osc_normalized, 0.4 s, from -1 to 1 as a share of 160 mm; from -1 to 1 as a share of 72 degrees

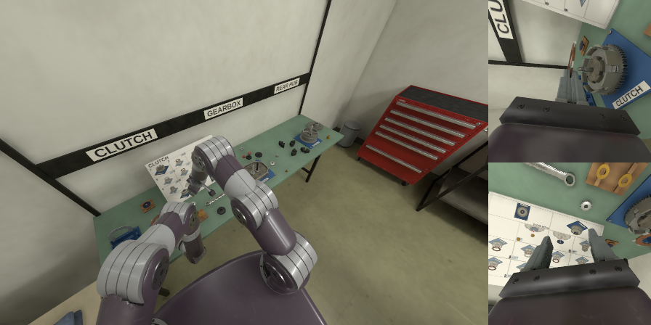R 583 -48 170, 44 12 -89, -60 78 -20, 69. L 471 137 124, 88 43 -21, -19 -8 -98, 3. Base. Camera 15 -38 893, 61 -32 -72, -47 -88 0

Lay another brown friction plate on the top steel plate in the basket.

[0.000, 0.000, 0.000, 0.000, 0.000, 0.000, -0.47, 0.001, 0.018, -0.218, -0.001, 0.000, -0.018, 1.00, 0.000, 0.000, 0.000]
